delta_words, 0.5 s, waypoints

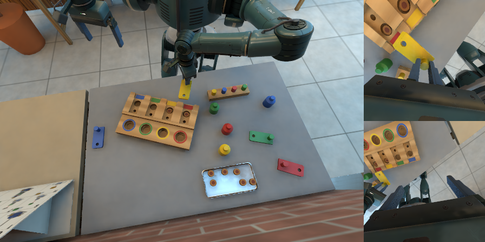R -278 413 482, 0 100 0, -96 0 28, 110. L 2 620 461, 0 100 1, -35 -1 94, 21. Base. Camera 728, -3 92 39, 100 3 0

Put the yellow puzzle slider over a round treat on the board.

R right 0 tipaway 0 L left 44 down 29 away 13 cw 4 close 8 B500500500
